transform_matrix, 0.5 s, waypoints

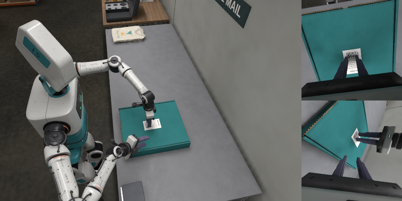R 465 -167 145, 67 47 -58, 47 33 82, 39. L 519 -7 89, 1 0 -100, 1 100 0, 30. Base. Camera 366 -763 1181, 14 65 -75, 98 -20 1
right matrix: -0.574 0.471 0.670 0.465 0.819 0.332 0.468 -0.167 -0.002 0.817 -0.576 0.145; gripper: 0.039
left matrix: -1.000 0.009 0.013 0.519 0.009 1.000 0.002 -0.007 -0.013 0.002 -1.000 0.089; gripper: 0.030
base: 0.000 0.000 0.000

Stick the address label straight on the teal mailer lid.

left matrix: -1.000 0.008 0.010 0.503 0.008 1.000 0.001 -0.007 -0.010 0.001 -1.000 0.076
